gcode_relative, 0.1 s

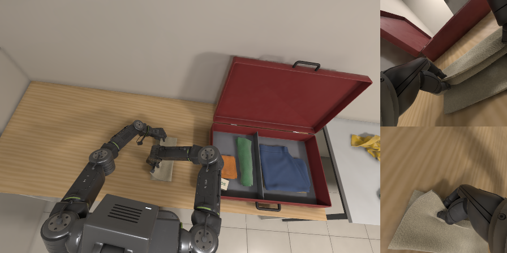R 416 -7 814, -16 -44 -88, 30 83 -47, 0, tips 11 30 103, 17 38 104, 3 40 106, -11 38 102, -23 40 92. L 587 -23 814, 3 -31 -95, -10 95 -31, 0, tips 13 -33 105, 19 -44 106, 2 -40 105, -11 -38 103, -23 -40 91. Base. Camera 112 -88 1965, 45 -7 -89, 7 -99 12

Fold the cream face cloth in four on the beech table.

T1 G91 G1 X-0.3 Y-2.1 Z4.9 A0.8 B-0.6 C0.0 S0.0
T2 G91 G1 X0.0 Y-1.6 Z4.1 A0.7 B0.2 C0.0 S0.0
